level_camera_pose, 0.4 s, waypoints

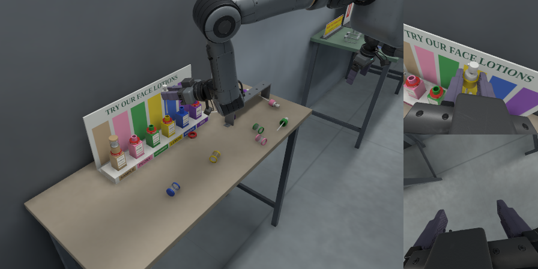R 696 679 1322, -2 98 20, 79 -11 61, 94. L -123 580 1008, -87 28 40, 42 -2 91, 29. Base. Camera 1611, 0 60 80, 100 0 0
R674670580498598520579489561094 L469645502413528540542498591029 B500500500

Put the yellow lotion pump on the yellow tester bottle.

R674670581 L469653502413530540541498591019
